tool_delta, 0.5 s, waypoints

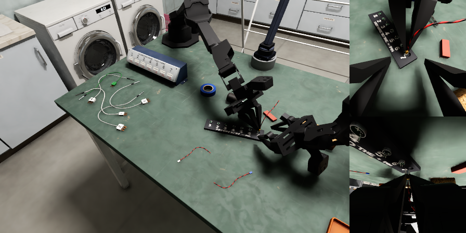R 220 523 429, 43 65 -63, 76 12 64, 5. L 243 524 399, -41 70 59, 82 0 57, 59. Camera 557, -6 73 68, 100 8 0

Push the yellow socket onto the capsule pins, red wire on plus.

R505506501514500487497 L497502494500500500507
